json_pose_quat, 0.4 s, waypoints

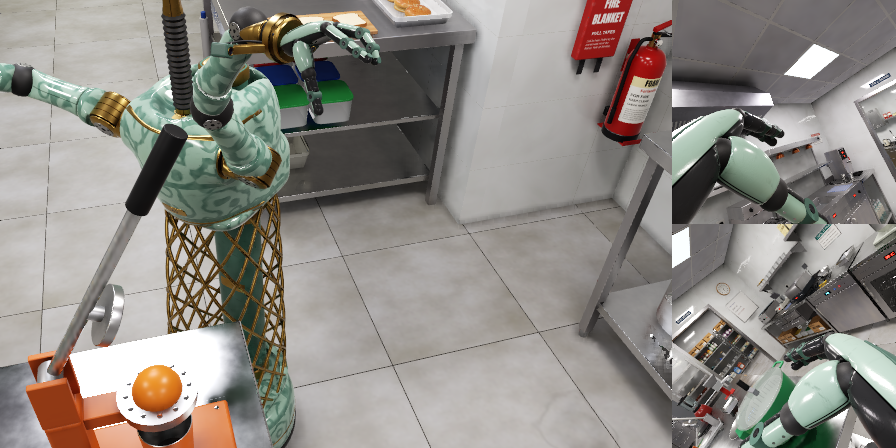R 457 -304 1262, 37 93 1, 92 -36 -13, 81, tips 13 -10 103, 18 89 104, 3 90 105. L 316 481 1504, 46 76 -47, 15 -58 -80, 81, tips 13 10 103, 18 -89 104, 3 -89 105. Camera 965 797 1879, -69 -33 -64, -47 88 4
{"right": {"position": [0.457, -0.304, 1.262], "rotation": [0.438, -0.605, -0.356, -0.561], "gripper": 0.081, "thumb": [0.013, -0.010, 0.103], "index": [0.018, 0.089, 0.104], "middle": [0.003, 0.090, 0.105]}, "left": {"position": [0.316, 0.481, 1.504], "rotation": [0.455, -0.855, 0.041, -0.245], "gripper": 0.081, "thumb": [0.013, 0.010, 0.103], "index": [0.018, -0.089, 0.104], "middle": [0.003, -0.089, 0.105]}}

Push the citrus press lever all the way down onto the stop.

{"right": {"rotation": [0.437, -0.605, -0.357, -0.561]}, "left": {"position": [0.403, 0.455, 1.522], "rotation": [0.567, -0.780, 0.210, -0.162]}}
